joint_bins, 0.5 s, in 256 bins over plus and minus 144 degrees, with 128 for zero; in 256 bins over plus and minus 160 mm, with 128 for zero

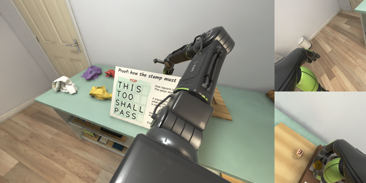R joints 17 119 -67 79 95 -32 65, 197 -800 55, 0 2 -100, 13 -99 -2, 19, tips 15 29 124, 24 63 126, 6 64 125, -10 40 66, -21 39 59. L joints 90 52 -56 100 69 -97 40, 524 267 245, 0 0 -100, -100 0 0, 96, tips 15 12 123, 21 -106 124, 4 -106 125, -13 -107 122, -28 -104 102. Torso joints 327. Base. Head -60 40. Camera 62 -76 485, 38 -66 -65, -87 -50 0

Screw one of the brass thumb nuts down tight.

111 122 149 117 127 99 159 4 129 136 125 128 124 127 128 125 127 128 128 124 129 129 125 128 128 128 128 128 128 128 255 128 128 128 128 128 128 128 128 128 128 128 128 128 128 128 128 128 128 128 128 128
